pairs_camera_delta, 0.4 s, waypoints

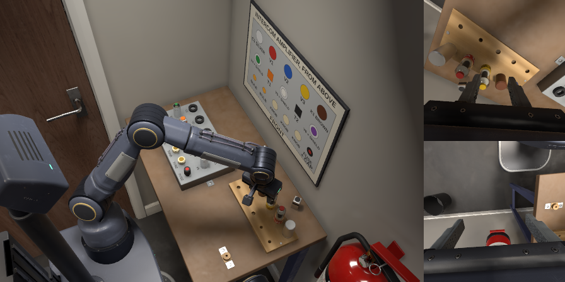R 89 433 929, 1 60 80, -41 -73 55, 110. L 154 166 1240, 9 49 87, -81 -47 35, 48. Camera 1224, 0 -60 -80

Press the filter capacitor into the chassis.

R: position x=+0 y=+0 z=+0 rotation rx=+0.0 ry=-0.1 rz=+0.0 | L: position x=+89 y=+78 z=-32 rotation rx=-8.3 ry=-12.3 rz=-9.8
